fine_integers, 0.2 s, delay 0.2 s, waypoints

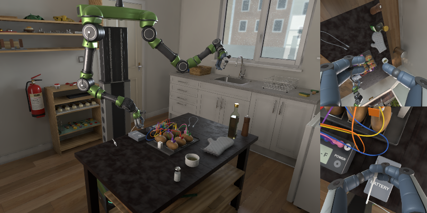R 268 55 845, 33 24 -91, 60 -80 1, 0, tips 0 -7 129, 12 1 128, -12 13 131. L 486 662 1293, 29 -21 -93, 90 -27 34, 34, tips 0 27 129, 12 -25 131, -12 -25 131. Base. Camera 1618 -719 1549, -78 54 -32, 57 82 2
26846,5547,84515,-28046,-9354,-5998,0,0,-725,12913,1152,81,12765,-1151,1284,13133,48628,66223,129346,22553,16420,1532,3427,0,2651,12946,1152,-2459,13063,-1151,-2514,13062,0,0,0

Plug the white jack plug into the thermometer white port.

27151,7762,84515,-28887,-5019,-3624,0,0,-187,12714,1151,26,12681,-1151,-289,12101,48663,66175,129437,22561,16413,1576,3466,0,2628,12938,1151,-2438,13023,-1152,-2532,13065,6,-6,0
